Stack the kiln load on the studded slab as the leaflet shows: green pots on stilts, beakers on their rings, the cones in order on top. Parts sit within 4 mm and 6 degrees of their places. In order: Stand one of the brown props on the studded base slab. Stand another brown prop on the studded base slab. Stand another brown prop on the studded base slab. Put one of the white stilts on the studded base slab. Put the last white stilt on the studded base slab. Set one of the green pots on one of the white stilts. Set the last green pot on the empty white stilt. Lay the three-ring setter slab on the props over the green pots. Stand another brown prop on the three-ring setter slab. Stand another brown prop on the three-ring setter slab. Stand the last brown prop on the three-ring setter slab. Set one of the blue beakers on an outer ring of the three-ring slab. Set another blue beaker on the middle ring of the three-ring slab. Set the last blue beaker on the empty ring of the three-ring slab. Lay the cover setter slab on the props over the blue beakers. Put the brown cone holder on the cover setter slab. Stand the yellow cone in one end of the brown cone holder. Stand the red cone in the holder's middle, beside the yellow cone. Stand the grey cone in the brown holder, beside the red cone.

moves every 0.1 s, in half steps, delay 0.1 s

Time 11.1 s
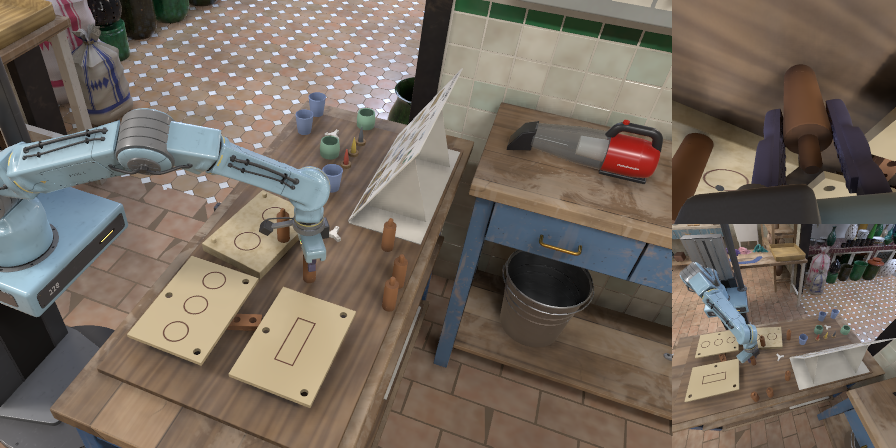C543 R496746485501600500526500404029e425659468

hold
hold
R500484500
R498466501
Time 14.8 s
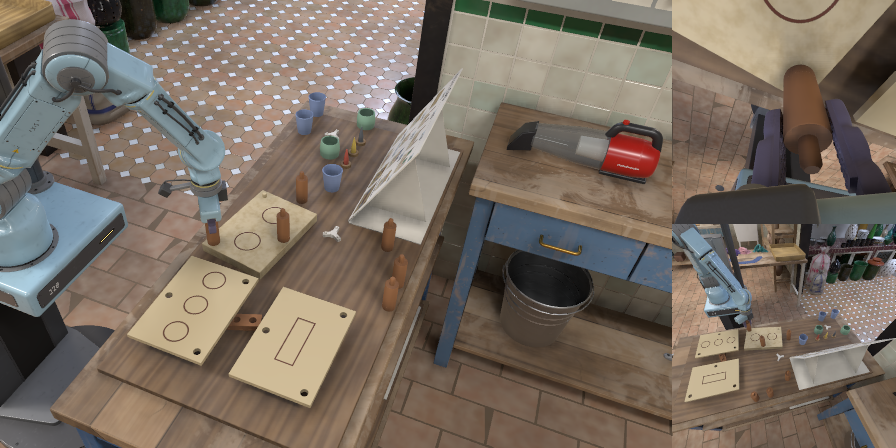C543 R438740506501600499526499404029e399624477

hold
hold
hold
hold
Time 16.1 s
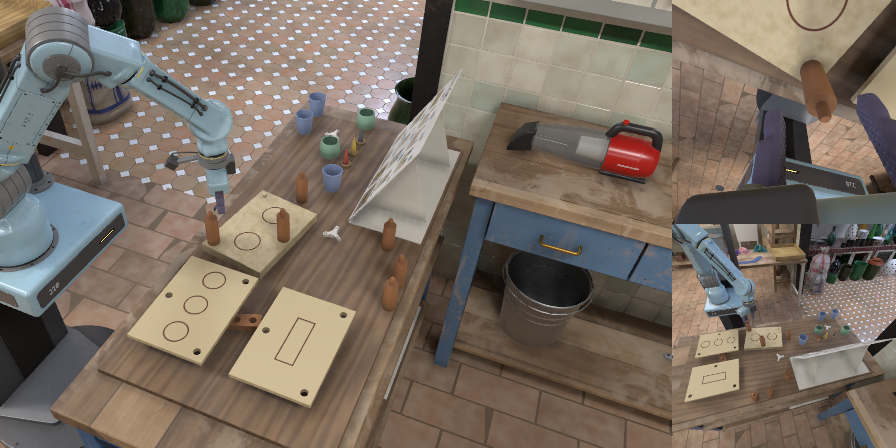C543 R446724515501600499526499404050e396621479

R577504573
R577506575
R575506575
R577506573
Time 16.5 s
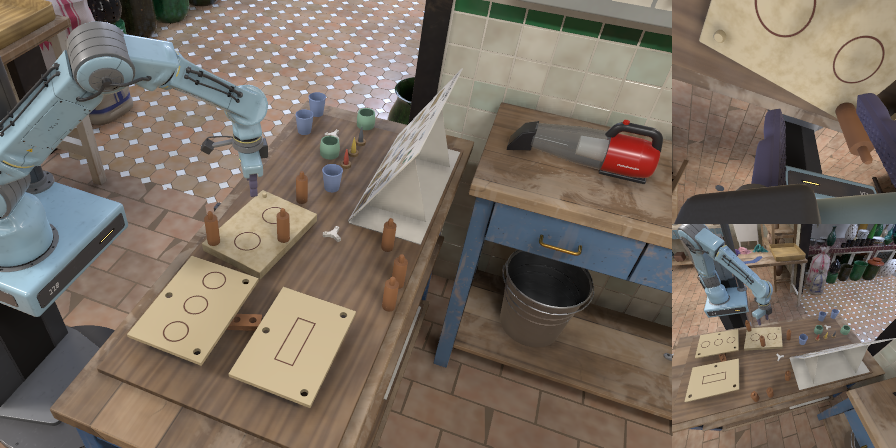C543 R463725531500600499526499404050e408632489

R575510573e552568549
R573512573
R572512570
R567516565
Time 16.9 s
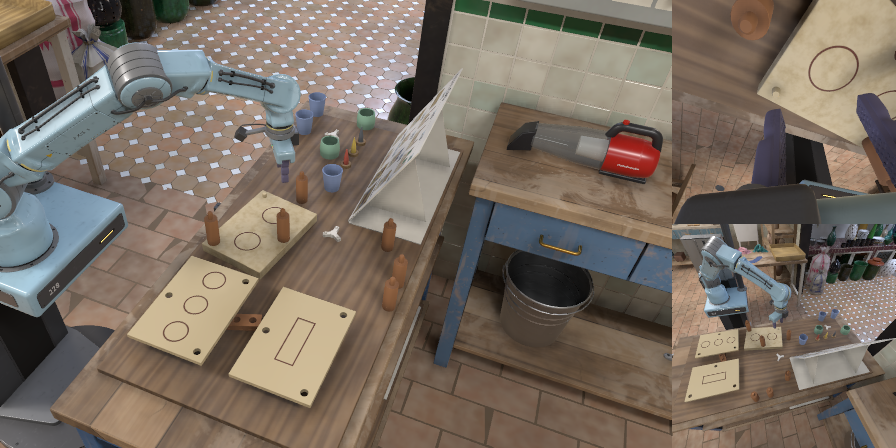C543 R480727547500600500526500404050e419648502

R551520547
R532520530
R513510513
hold
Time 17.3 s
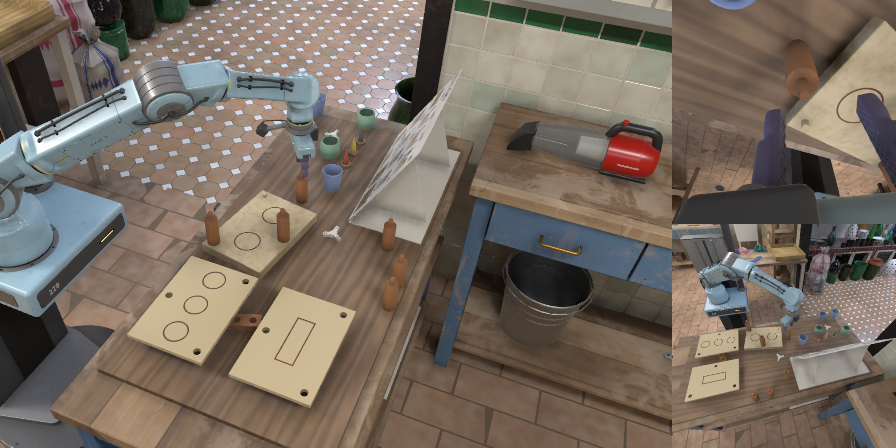C543 R487730554500600500526500404050e423659510

hold
R500522500
R500544500502498499500
R500558500
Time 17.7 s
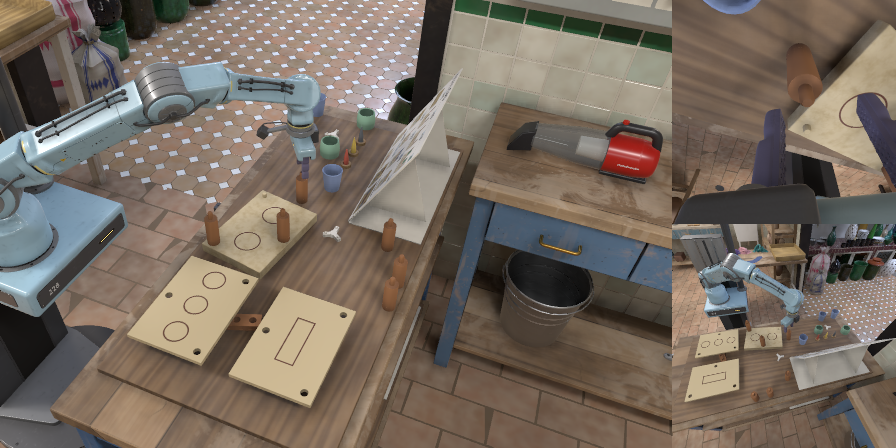C543 R487735554501600500527500404050e424660509

R500556498500500500489
R501548496
R501532496
R499514498
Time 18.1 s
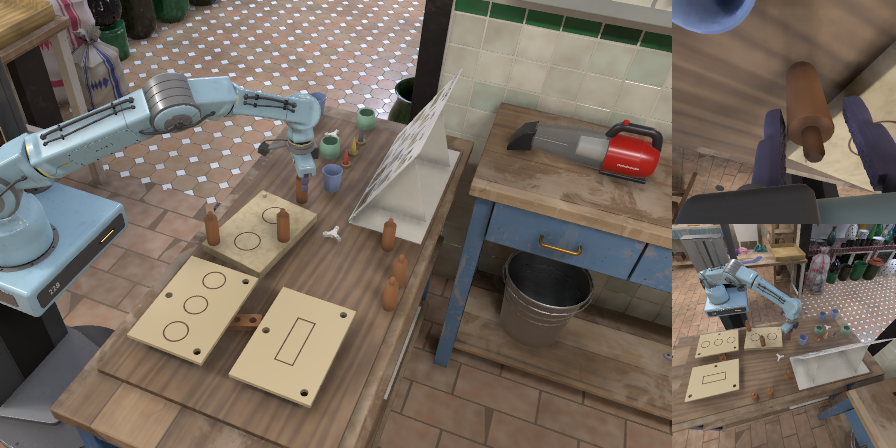C543 R488745554501600500527500404039e426665510

hold
R500500500
R500500500500500500485
hold
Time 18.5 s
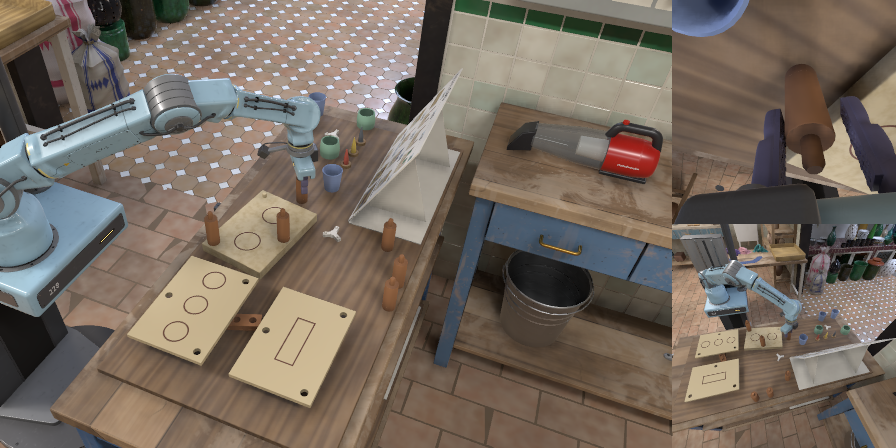C543 R487746554501600500527500404037e426665510

hold
hold
hold
R500500500500500500492
hold
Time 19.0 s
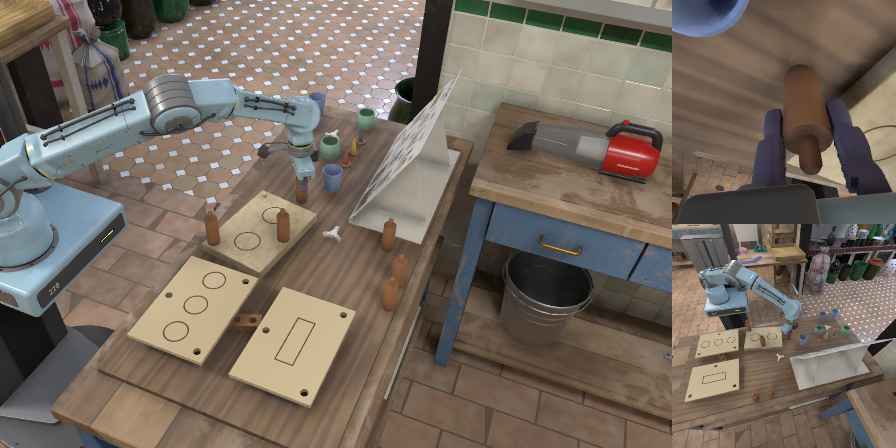C543 R487746554501600500527500404029e426665510

hold
R502484500
R498466500
R486448497
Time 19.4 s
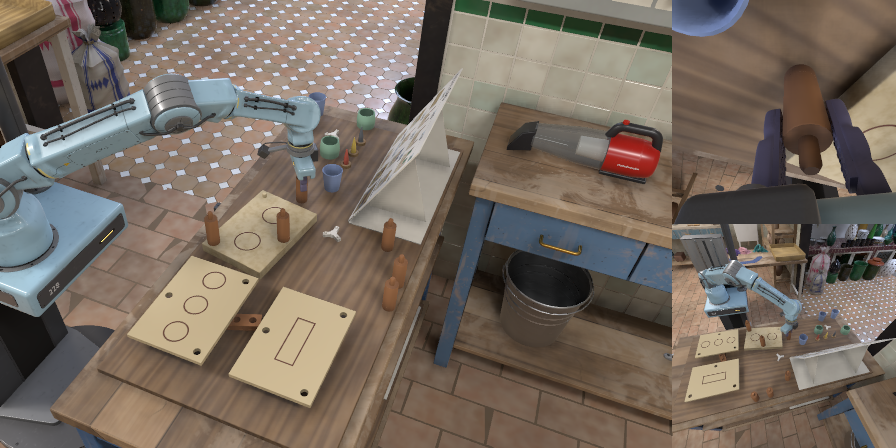C543 R488743554501600500527500404029e425663509

R471440493
R447448488e472430469
R426464485
R420480481
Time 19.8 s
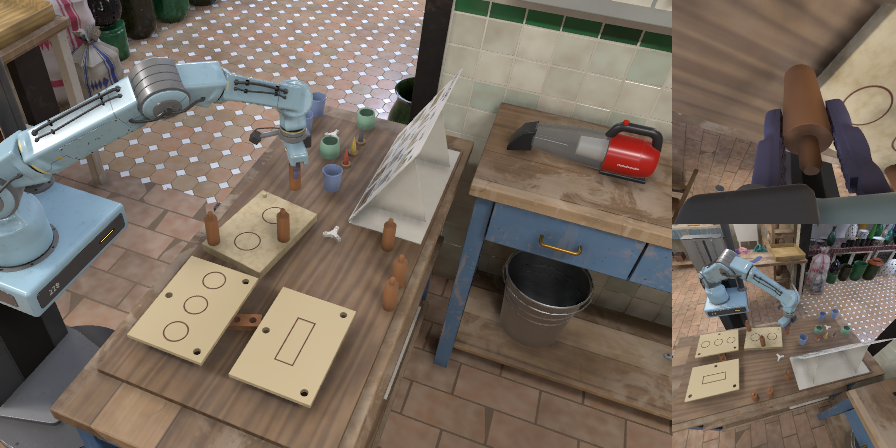C543 R479733552501600500527500404029e419649504

R426490485
R447504490
R468512495
R488512497
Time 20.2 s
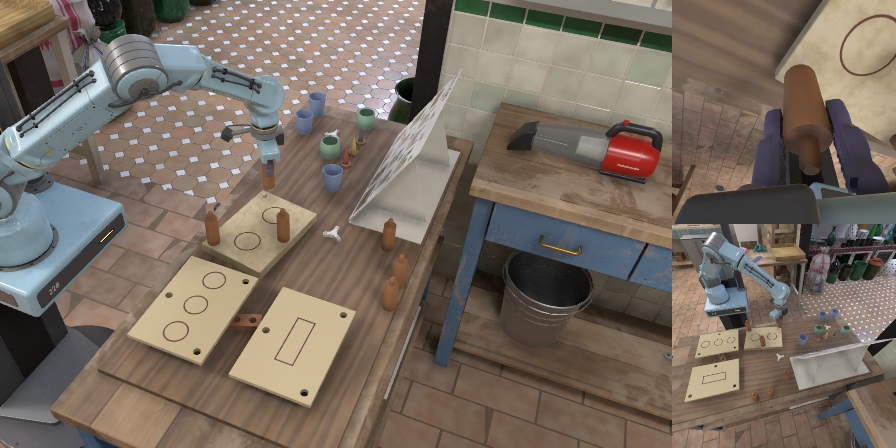C543 R465732549501600500527500404029e414640500

hold
hold
R500498500
R498500500
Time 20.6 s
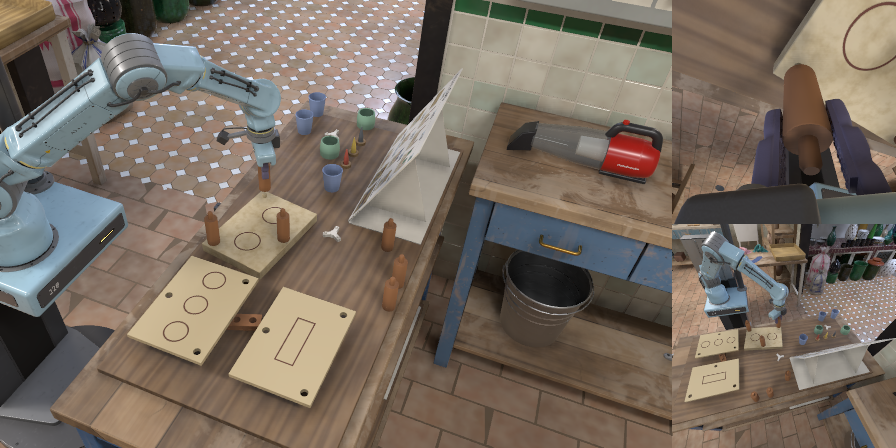C543 R464733549501600500527500404029e414640500

R498512500
R498522500502500500500
R498524500
R498518500
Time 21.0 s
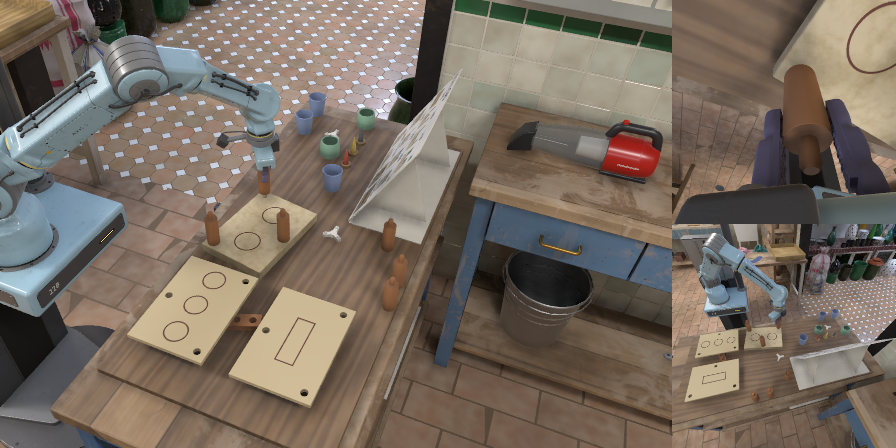C543 R464737549500600501527501404029e415642500

R500518500
R500516500
R500510500
hold
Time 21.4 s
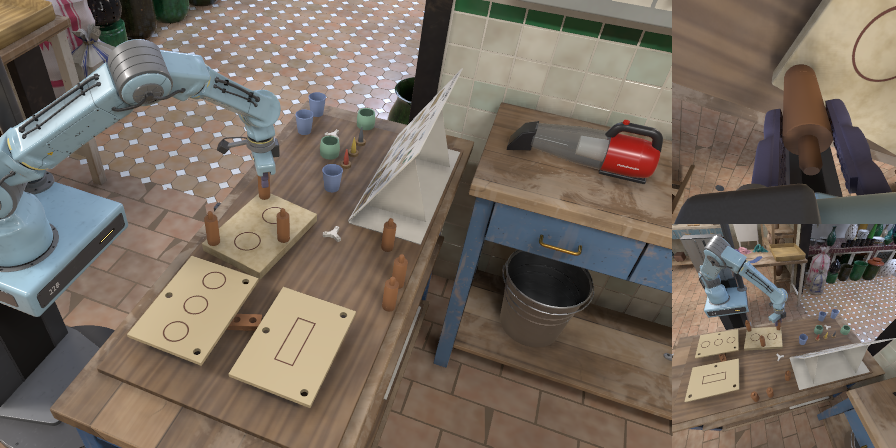C543 R463740549501600501527501404029e416643501

hold
R500502500500500500513
hold
hold
hold
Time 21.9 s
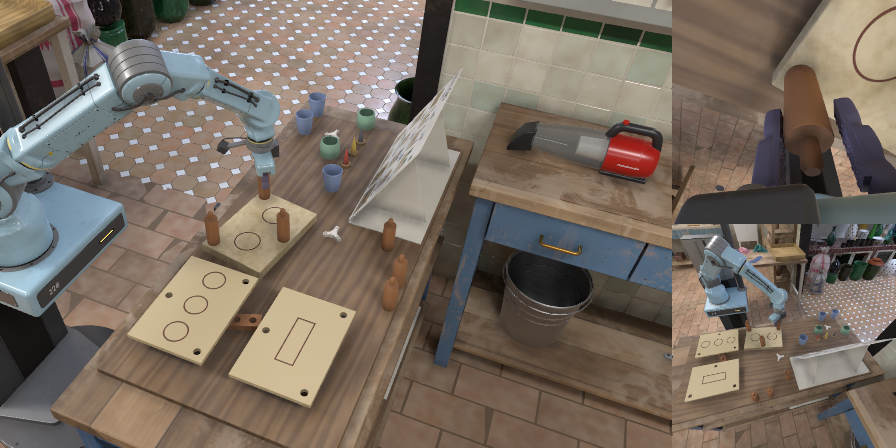C543 R463740549501600501527501404042e416644501

hold
hold
R500488502
R499472506
R499452506
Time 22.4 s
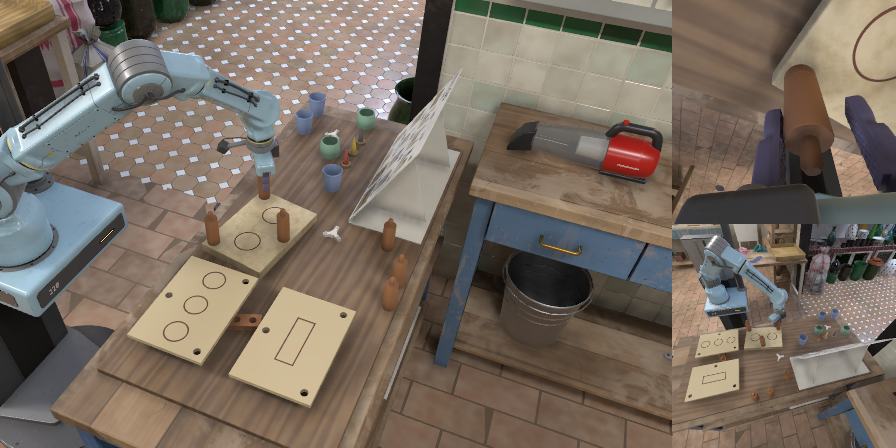C543 R463738549501600501527501404042e415642501

R501436502
R507426496500502500500
R517430490500504500500
R542470471500506500500
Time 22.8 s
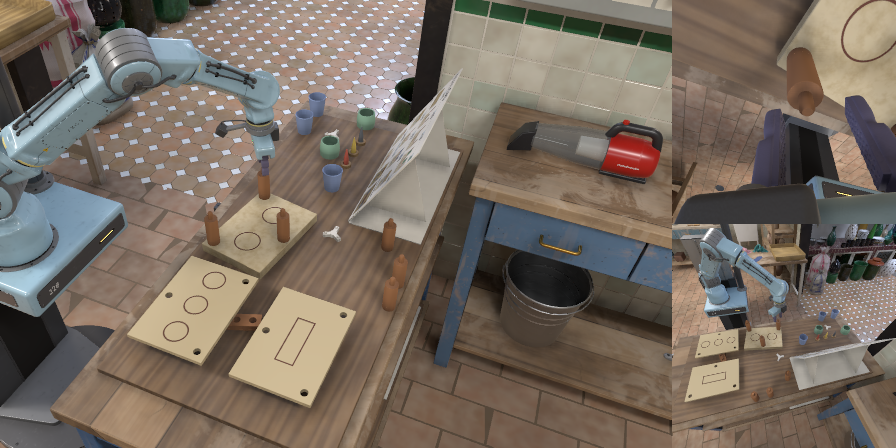C543 R464724549501600501526501403042e410636499

R565516451500506500500
R574544445500506502500e544554477
R572548447500508500488e544558477
R572550447500508500500e541560483
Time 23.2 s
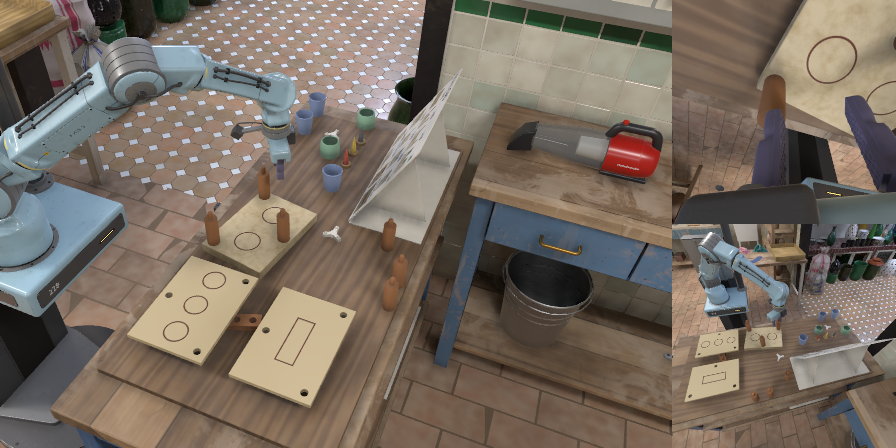C543 R478727539500600501521501402042e418646495

R570550446498506500500e540564487
R569552448499506498500
R567552450500508498500
R564554453500508500500
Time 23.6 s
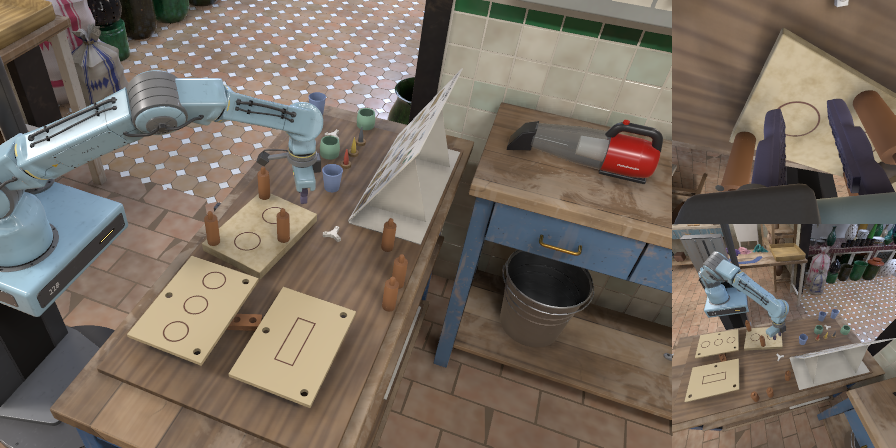C543 R493738528501600500516500401030e427660493

R557552458500506500500
R539544472500504498500
R523534483
R510518492500502500500
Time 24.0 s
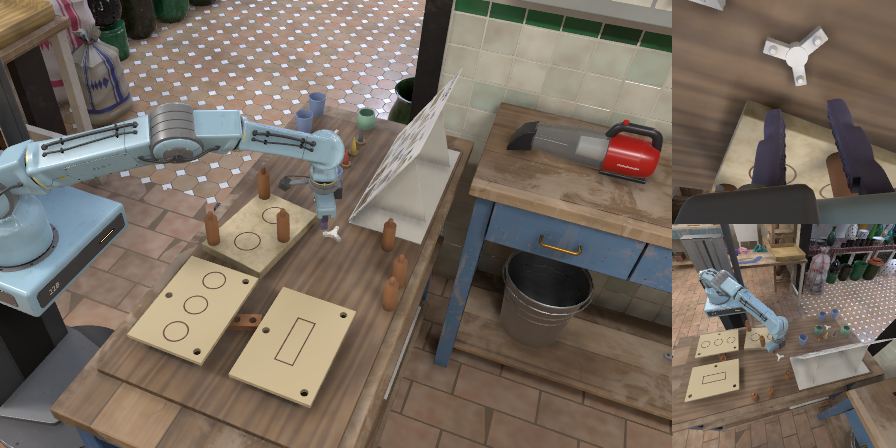C543 R504748520501600501512501401030e431674492

hold
hold
hold
hold
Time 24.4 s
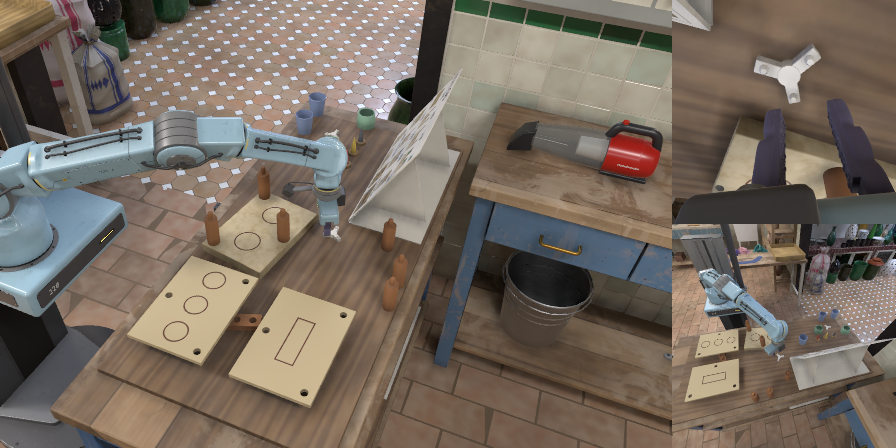C543 R505750519501600501512501401030e432675492

R501518502499500498500
R504536501499500498489
R502538499
R501528496
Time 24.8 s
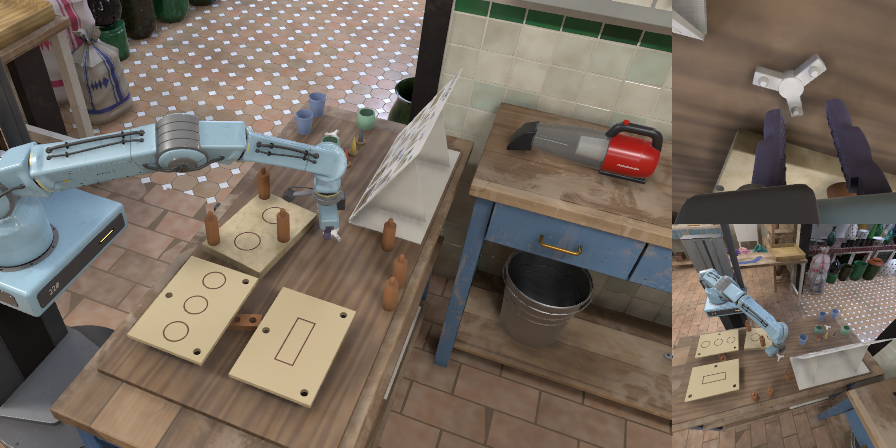C543 R505755519501600500512500401021e433678493

R501516496
hold
hold
R498498500500500500488
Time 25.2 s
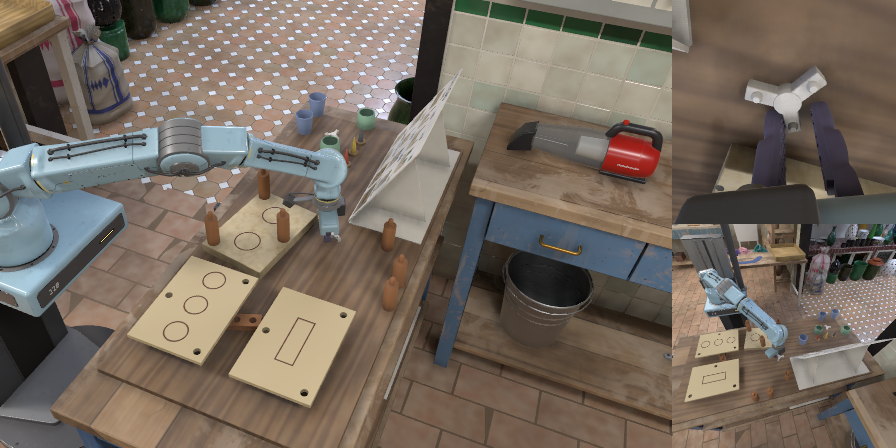C543 R505757518502600500512500401019e433679493

R500500500
hold
hold
hold
R500500500500500500497
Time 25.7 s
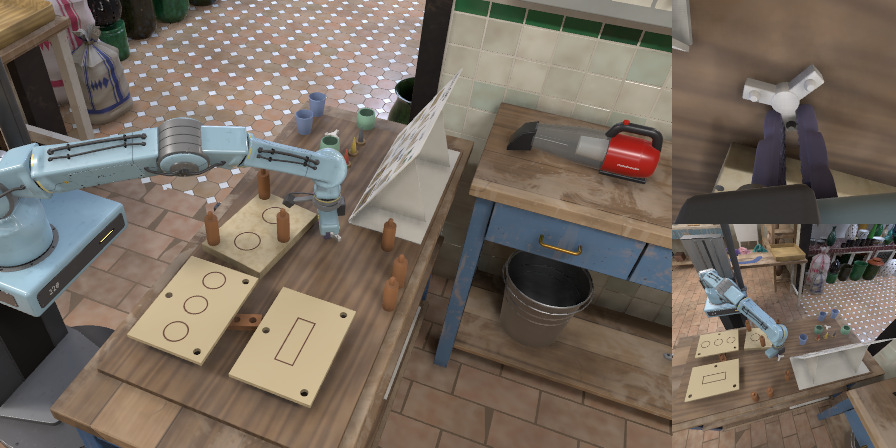C543 R506757518502600500512500401009e433679493

hold
hold
R500482500
R500462502
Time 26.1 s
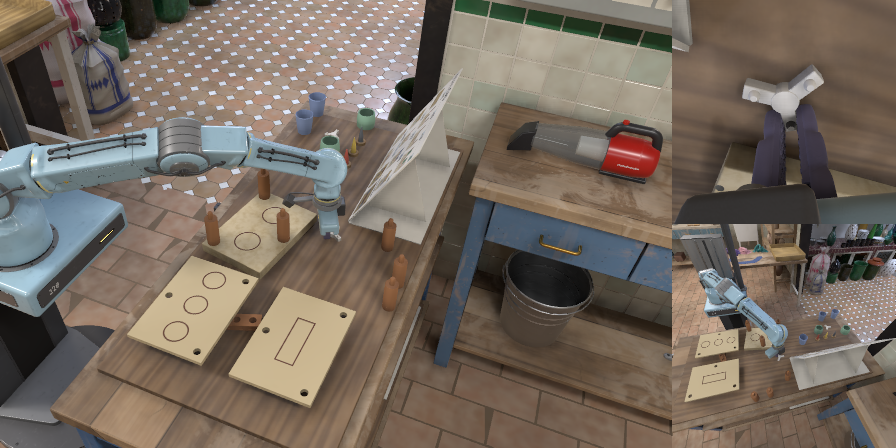C543 R505757518502600500512500401009e433678493

R495436503
R488424506500502500500
R463430516500510500500
R436452528500518500500
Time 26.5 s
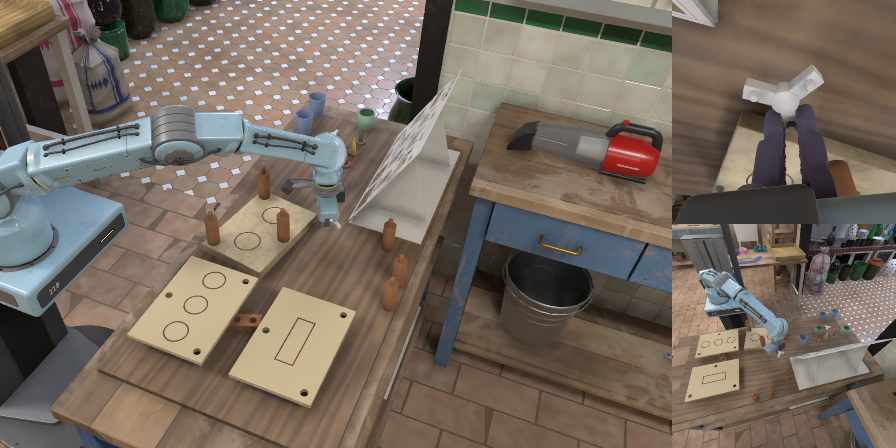C543 R503743520502600500510500400009e429666492

R420472535500526500500e464418494
R415488531500532500500
R411496520500534502500
R408496505501534502500
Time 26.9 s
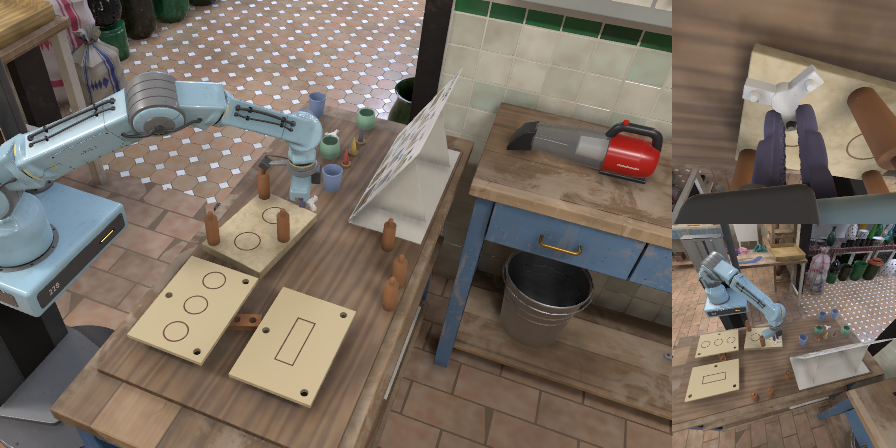C543 R486738526502600500489500401009e420649492

R412496480502534500500
R418498454500534500500
R430500439500534502500
R438506432500532502500
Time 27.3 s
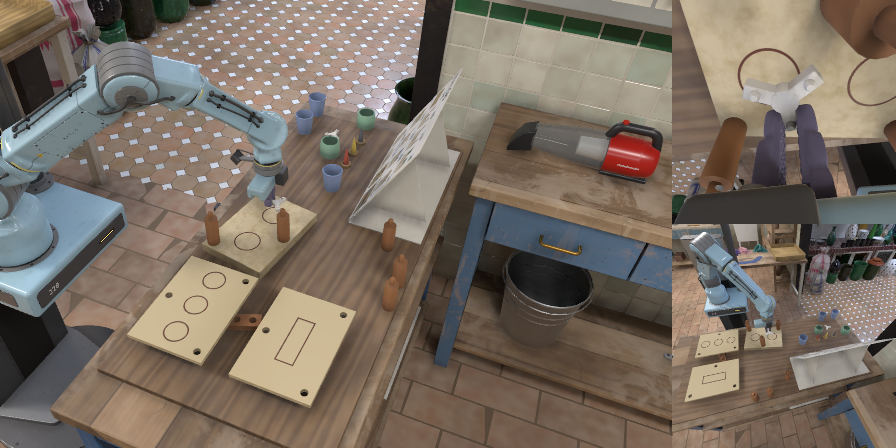C543 R467738520502600500464500407009e411635488

R448522432500524500500
R457538445500514500500
R473542465
R489534487
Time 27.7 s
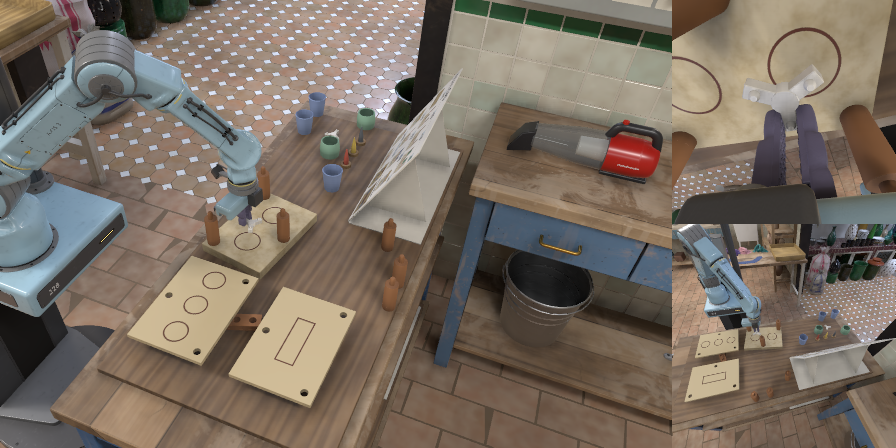C543 R456744507502600500449500414009e408632483

R497520495
hold
R500500500
hold
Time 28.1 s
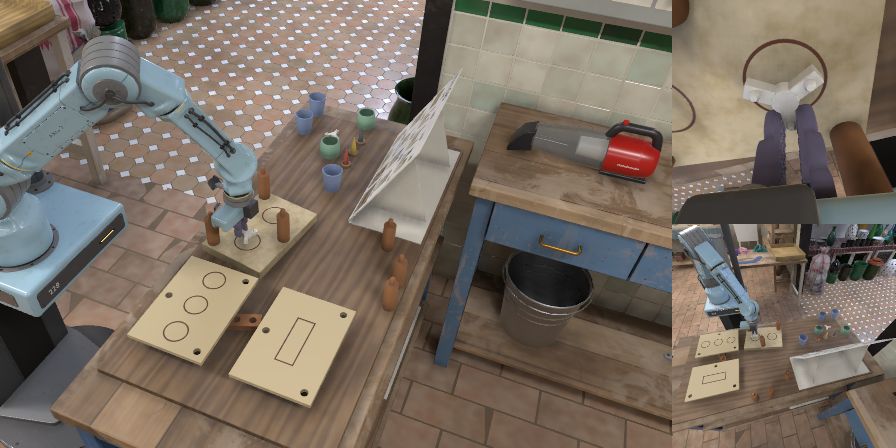C543 R455747507502600499450500414009e410634484

R500502500
R500510502
R497518503499500498500
R499520504
R500516502
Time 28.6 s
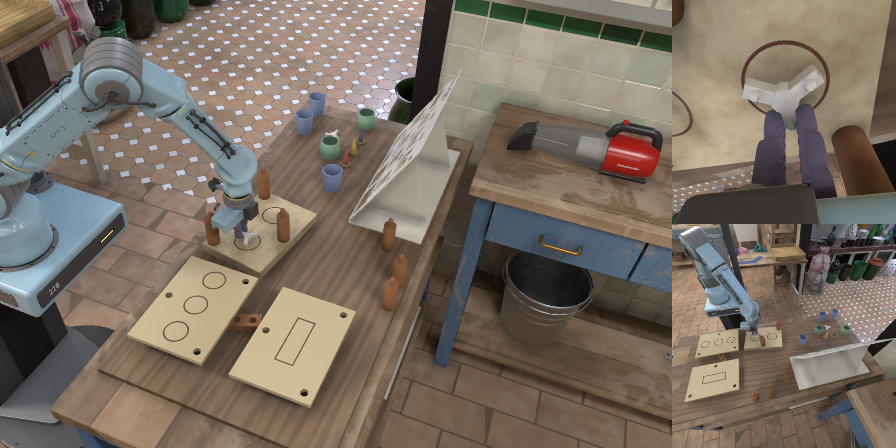C543 R455750507502600499450500413009e411635485

hold
hold
hold
R500502500500500500513
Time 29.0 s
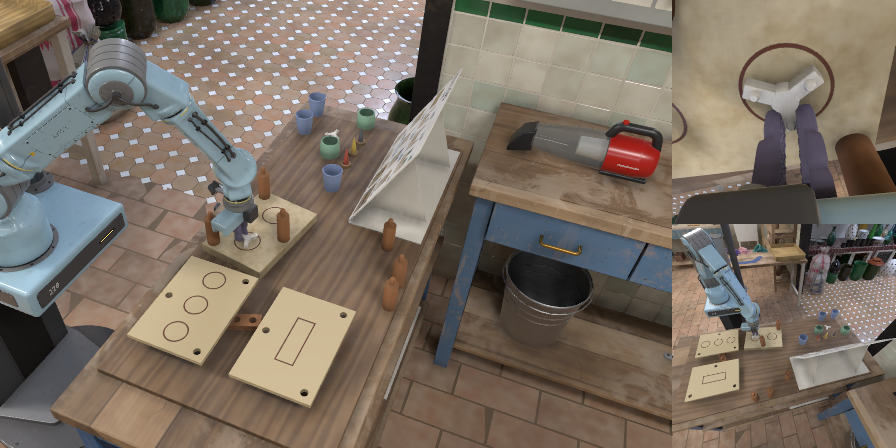C543 R455752507503600499450500414009e411636485

hold
hold
hold
hold
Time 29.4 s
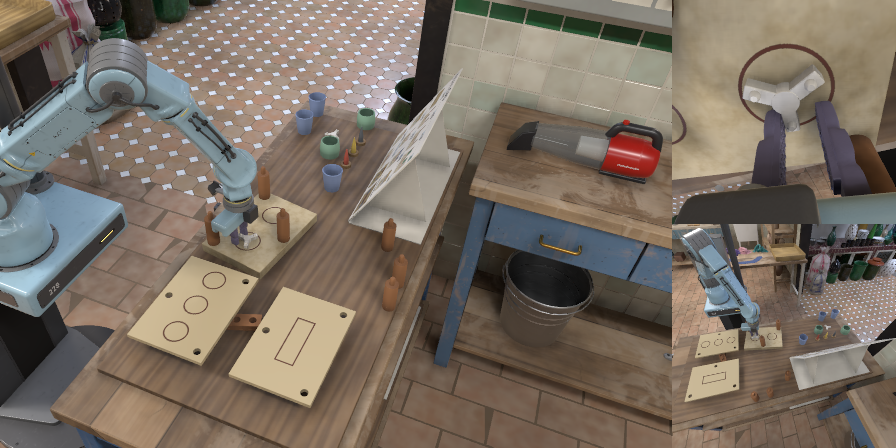C543 R455752507503600499450500414022e411636486

hold
R501486502500500500508e496492491
R503470505500498500500
R505454505500490500500
R504442509502478500500
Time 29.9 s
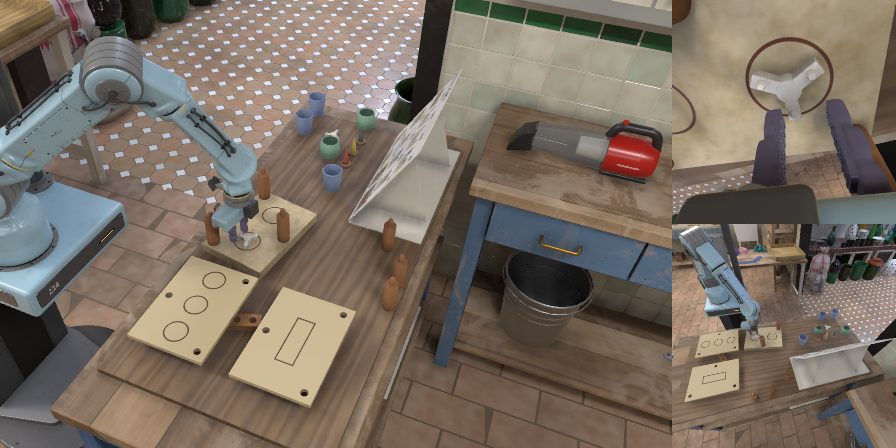C543 R456746508503600499453500412030e409633484

R508434510502470500500
R511432513500464502500
R514432518500462502500
R514432520501464502500
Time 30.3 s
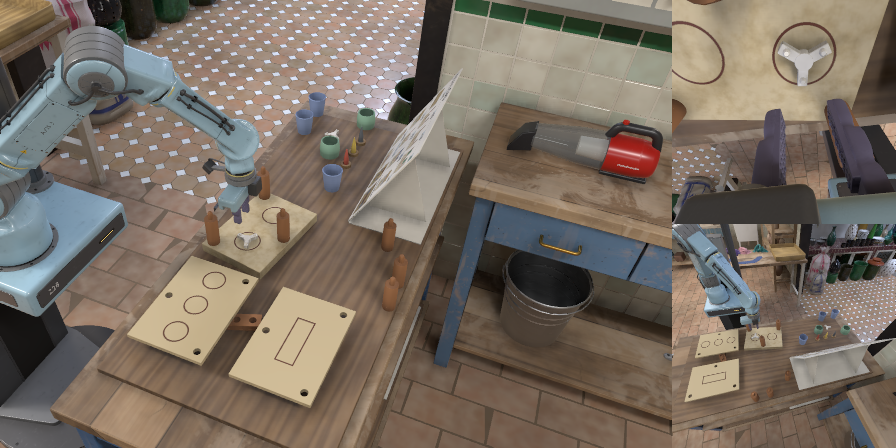C543 R458731511502600500477500403030e404628481

R512434517501464502500
R513442515500466502500
R509468512500474500500
R506494510500484500500
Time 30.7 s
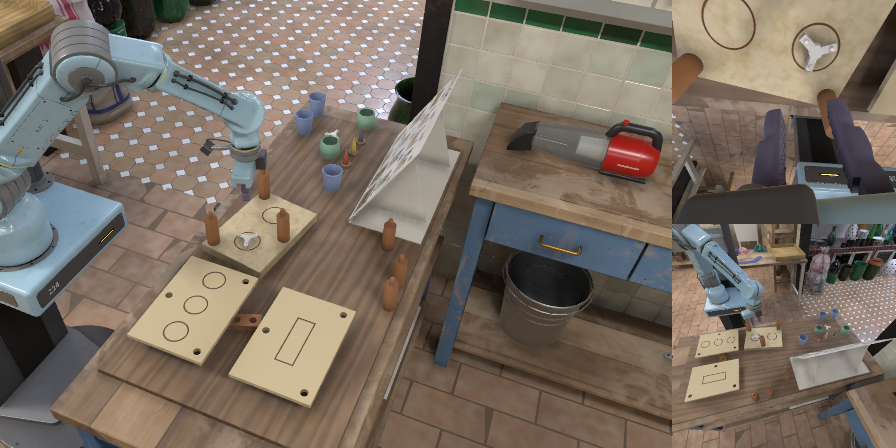C543 R460719514501600500501500400030e401625480

R503504503500492500500
hold
hold
hold
B500504500
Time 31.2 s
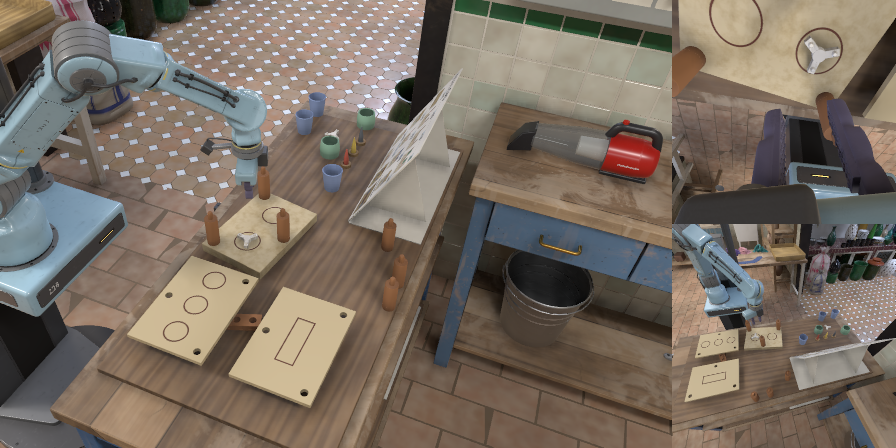C543 R461720515501600500504500400030e402626480

B500512500
B500521500
B500528500
B500535500
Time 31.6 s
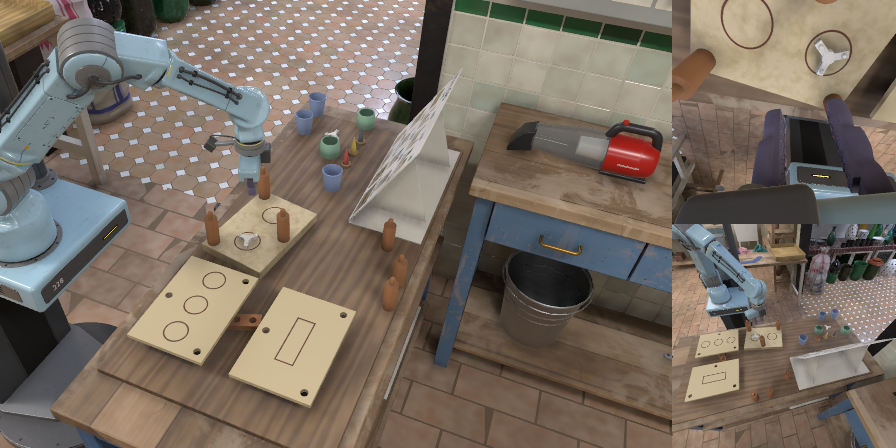C543 R463720521501600500504500400030e405626487

B499543501
B499549501
B500555500
B500559500
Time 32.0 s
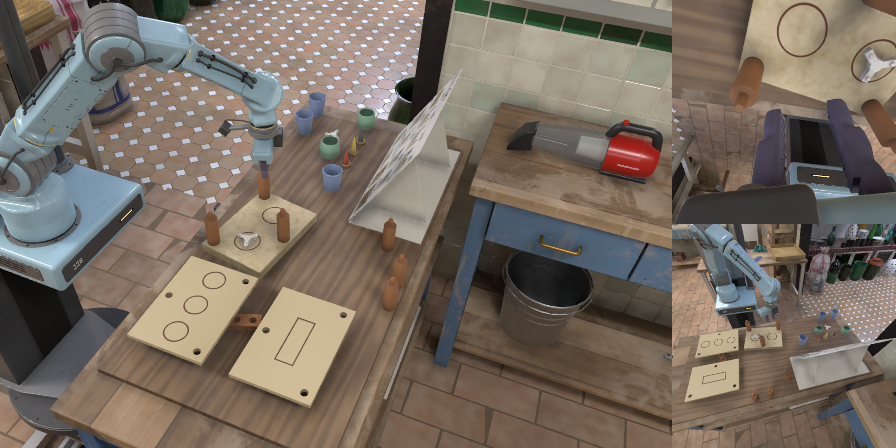C543 R470720539501600500504500400030e412626507

B500563501
B500565501
B500567500
B500567500
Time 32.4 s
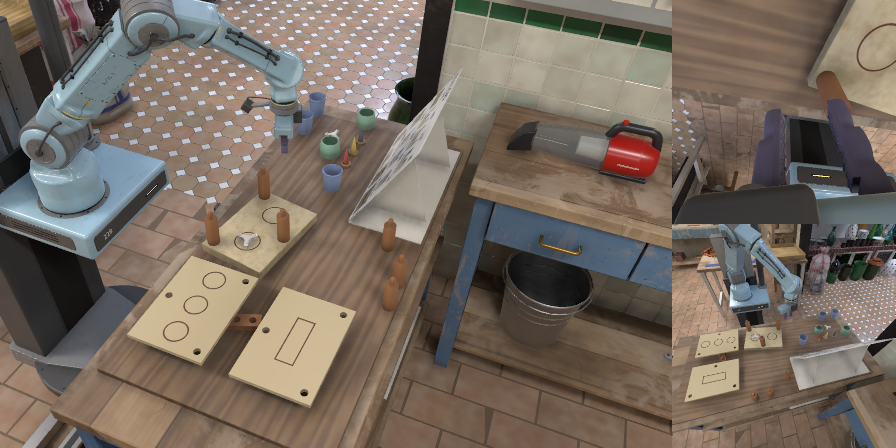C543 R480720565501600500505500400030e422626534

B499567501
B499566501
B500564501
B500561500
